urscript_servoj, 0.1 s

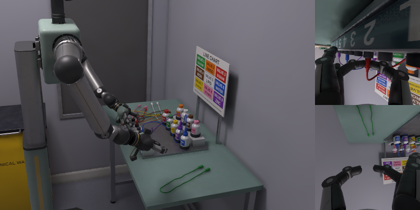R joints 40 102 -106 113 35 5 -16, 422 -505 228, 86 20 -47, -23 97 -1, 24, tips 0 -22 129, 23 99 132, 0 20 131, -23 102 129. L joints 29 49 -90 100 17 -3 -47, 468 54 77, 57 -70 -43, 78 63 0, 7, tips 0 14 129, 23 -78 145, 0 -11 131, -23 -77 145. Torso joints 928. Base. Camera -59 -1771 993, 31 87 -39, 95 -32 3
servoj([0.6903, 1.7857, -1.8441, 1.9637, 0.6188, 0.0875, -0.2775]) # right
rq_move(207) # right
set_thumb([0.000, -0.022, 0.129]) # right
set_index([0.023, 0.099, 0.132]) # right
set_middle([0.000, 0.020, 0.131]) # right
set_ring([-0.023, 0.102, 0.129]) # right
servoj([0.5062, 0.8481, -1.5687, 1.7371, 0.2940, -0.0585, -0.8122]) # left
rq_move(241) # left
set_thumb([0.000, 0.014, 0.129]) # left
set_index([0.023, -0.078, 0.145]) # left
set_middle([0.000, -0.011, 0.131]) # left
set_ring([-0.023, -0.077, 0.145]) # left
set_torso([0.928])
set_base([0.000, 0.000, 0.0000])

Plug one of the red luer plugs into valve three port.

servoj([0.6904, 1.7849, -1.8443, 1.9627, 0.6191, 0.0877, -0.2771]) # right
set_thumb([0.000, -0.021, 0.129]) # right
set_index([0.023, 0.103, 0.128]) # right
set_ring([-0.023, 0.102, 0.130]) # right
servoj([0.5076, 0.8479, -1.5687, 1.7390, 0.2915, -0.0618, -0.8123]) # left
rq_move(255) # left
set_thumb([0.000, 0.015, 0.129]) # left
set_index([0.023, -0.077, 0.145]) # left
set_middle([0.000, -0.010, 0.131]) # left
set_ring([-0.023, -0.078, 0.145]) # left
set_base([0.000, 0.000, -0.0003])
